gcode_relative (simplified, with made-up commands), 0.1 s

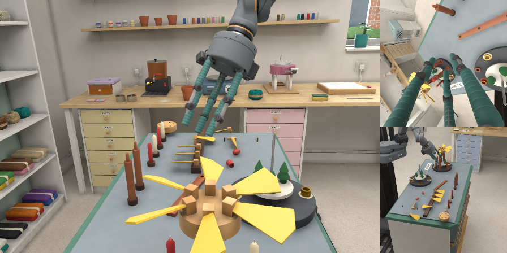R 520 242 1057, 13 57 -81, 49 -75 -45, 47. Base. Camera 196 715 1256, 56 -76 -33, -81 -58 -4

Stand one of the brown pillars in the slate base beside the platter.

G91 G1 X19.1 Y13.4 Z-5.9 A2.3 B0.1 C-2.0 S46.8
